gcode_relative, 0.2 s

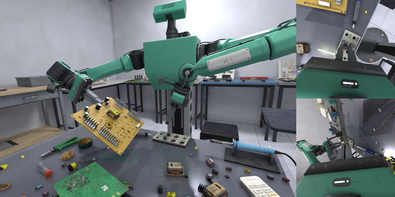R 592 -142 202, -14 79 -60, 9 -59 -80, 2. L 434 95 110, 7 -38 -92, -98 -17 0, 14. Base. Camera 1018 289 333, -88 -43 -21, -43 90 -5

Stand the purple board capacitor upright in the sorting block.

T1 G91 G1 X0.0 Y0.0 Z0.0 A0.0 B0.0 C0.0 S0.0
T2 G91 G1 X-18.8 Y18.4 Z-34.7 A2.8 B0.7 C0.0 S0.0
